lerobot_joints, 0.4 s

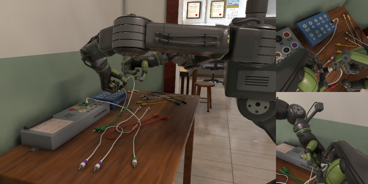R joints 62 42 -70 130 20 -59 93, 472 -7 167, 28 58 -76, 92 6 39, 22, tips 17 21 106, 17 73 108, 6 43 74, -10 41 66, -22 39 60. L joints 95 25 -105 71 138 -64 28, 485 4 128, -74 -43 -52, -68 46 57, 1, tips 18 -35 106, 19 -57 107, 7 -45 63, -10 -42 56, -22 -41 51. Torso joints 336. Base. Camera 133 888 333, 31 -92 -23, -95 -32 1
{"right_j1.pos": 62.5, "right_j2.pos": 42.5, "right_j3.pos": -69.7, "right_j4.pos": 129.6, "right_j5.pos": 20.5, "right_j6.pos": -59.5, "right_j7.pos": 92.6, "right_grip.pos": 23, "right_thumb_x.pos": 17.0, "right_thumb_y.pos": 21.1, "right_thumb_z.pos": 106.4, "right_index_x.pos": 16.6, "right_index_y.pos": 72.6, "right_index_z.pos": 108.1, "right_middle_x.pos": 5.9, "right_middle_y.pos": 43.5, "right_middle_z.pos": 74.5, "right_ring_x.pos": -9.9, "right_ring_y.pos": 40.6, "right_ring_z.pos": 66.4, "right_little_x.pos": -21.5, "right_little_y.pos": 38.9, "right_little_z.pos": 60.1, "left_j1.pos": 94.9, "left_j2.pos": 24.9, "left_j3.pos": -105.3, "left_j4.pos": 70.7, "left_j5.pos": 138.3, "left_j6.pos": -63.6, "left_j7.pos": 27.5, "left_grip.pos": 1, "left_thumb_x.pos": 17.7, "left_thumb_y.pos": -34.6, "left_thumb_z.pos": 105.7, "left_index_x.pos": 18.6, "left_index_y.pos": -56.7, "left_index_z.pos": 107.2, "left_middle_x.pos": 6.8, "left_middle_y.pos": -44.8, "left_middle_z.pos": 62.7, "left_ring_x.pos": -9.9, "left_ring_y.pos": -42.2, "left_ring_z.pos": 56.0, "left_little_x.pos": -21.8, "left_little_y.pos": -41.4, "left_little_z.pos": 51.2, "t1.pos": 336.4, "forward.pos": 0.0, "left.pos": 0.0, "turn_left.pos": 0.0}

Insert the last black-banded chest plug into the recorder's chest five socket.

{"right_j1.pos": 62.9, "right_j2.pos": 42.3, "right_j3.pos": -70.2, "right_j4.pos": 127.0, "right_j5.pos": 22.5, "right_j6.pos": -57.5, "right_j7.pos": 90.8, "right_grip.pos": 15, "right_thumb_x.pos": 17.0, "right_thumb_y.pos": 26.1, "right_thumb_z.pos": 106.4, "right_index_x.pos": 16.7, "right_index_y.pos": 67.6, "right_index_z.pos": 108.1, "right_middle_x.pos": 6.4, "right_middle_y.pos": 43.5, "right_middle_z.pos": 74.4, "right_ring_x.pos": -9.9, "right_ring_y.pos": 40.6, "right_ring_z.pos": 65.8, "right_little_x.pos": -21.2, "right_little_y.pos": 39.0, "right_little_z.pos": 60.4, "left_j1.pos": 94.9, "left_j2.pos": 24.9, "left_j3.pos": -105.3, "left_j4.pos": 70.6, "left_j5.pos": 138.3, "left_j6.pos": -63.6, "left_j7.pos": 27.5, "left_grip.pos": 0, "left_thumb_x.pos": 18.5, "left_thumb_y.pos": -42.6, "left_thumb_z.pos": 101.7, "left_index_x.pos": 20.2, "left_index_y.pos": -49.1, "left_index_z.pos": 103.3, "left_middle_x.pos": 6.8, "left_middle_y.pos": -44.8, "left_middle_z.pos": 62.7, "left_ring_x.pos": -10.0, "left_ring_y.pos": -42.4, "left_ring_z.pos": 55.7, "left_little_x.pos": -21.4, "left_little_y.pos": -41.4, "left_little_z.pos": 51.2, "t1.pos": 336.4, "forward.pos": 0.1, "left.pos": 0.1, "turn_left.pos": 0.0}
